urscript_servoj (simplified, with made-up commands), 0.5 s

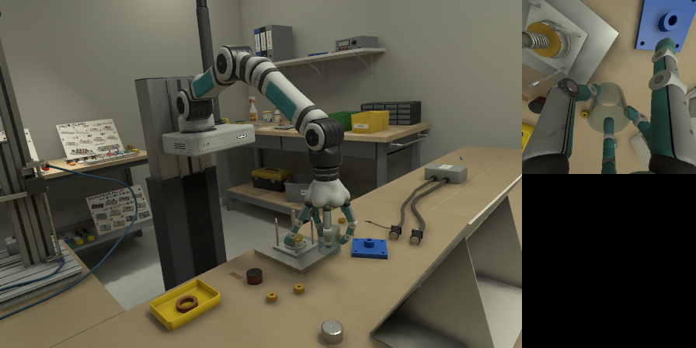R joints 12 65 59 0 55 12, 743 -146 98, 1 0 -100, 91 -40 1, 50, tips 0 -34 146, 99 -32 141, 19 26 147, -20 27 146, -98 -32 141. Torso joints 741. Camera 1165 -801 465, -68 70 -25, 73 68 -8
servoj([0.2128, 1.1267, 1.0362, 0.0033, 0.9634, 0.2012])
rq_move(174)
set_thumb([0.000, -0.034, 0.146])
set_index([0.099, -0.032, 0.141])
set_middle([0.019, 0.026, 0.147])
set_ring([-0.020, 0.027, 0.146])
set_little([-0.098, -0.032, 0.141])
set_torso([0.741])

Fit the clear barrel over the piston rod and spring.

servoj([0.2116, 0.7091, 1.5649, 0.0064, 0.8601, 0.3032])
rq_move(198)
set_thumb([0.000, -0.021, 0.142])
set_index([0.100, -0.033, 0.140])
set_middle([0.012, 0.016, 0.142])
set_ring([-0.013, 0.018, 0.143])
set_little([-0.100, -0.032, 0.141])
